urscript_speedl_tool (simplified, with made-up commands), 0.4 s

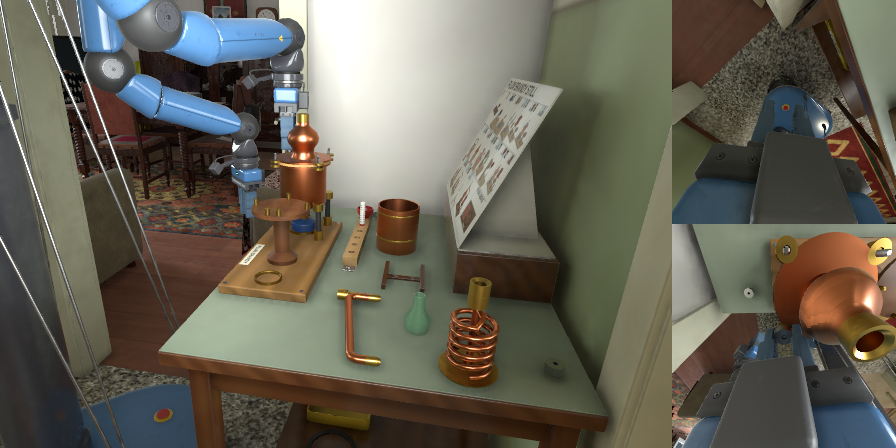R -104 187 1013, 0 100 0, -2 0 -100, 24. L -229 396 1135, 0 100 0, 54 0 -84, 27. Base. Camera 1176, 1 35 94, 100 -2 0

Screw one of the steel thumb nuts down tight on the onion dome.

right: speedl(in_tool([0.002, 0.000, 0.000, 0.00, 0.00, 0.08]), a=5)
right: rq_move(255)
left: speedl(in_tool([0.000, 0.000, 0.000, 0.00, 0.00, 0.00]), a=5)
left: rq_move(181)
set_base([0.000, 0.000, 0.000])
